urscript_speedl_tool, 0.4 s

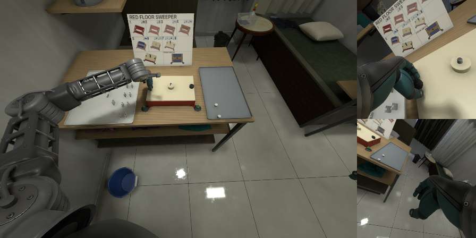R 498 367 -10, 0 100 0, 20 0 98, 36, tips 15 21 124, 24 72 126, 6 72 125, -10 41 66. L -168 528 513, 1 100 0, 15 0 -99, 33, tips 15 -22 125, 23 -71 125, 6 -71 126, -10 -40 66. Base. Head 29 61. Camera 1443, 0 88 48, 100 0 0

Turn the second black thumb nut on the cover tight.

speedl(in_tool([0.000, 0.000, 0.000, 0.00, 0.00, 0.00]), a=5) # right
rq_move(159) # right
set_thumb([0.000, 0.000, 0.000]) # right
set_index([0.000, 0.000, 0.000]) # right
set_middle([0.000, 0.000, 0.000]) # right
set_ring([0.000, 0.000, 0.000]) # right
speedl(in_tool([-0.002, -0.003, -0.002, 0.01, 0.01, -1.94]), a=5) # left
rq_move(237) # left
set_thumb([0.000, -0.021, 0.000]) # left
set_index([0.000, 0.025, 0.000]) # left
set_middle([0.000, 0.019, 0.000]) # left
set_ring([0.000, 0.000, 0.000]) # left
set_base([0.000, 0.000, 0.000])
set_head([0.00, 0.00])
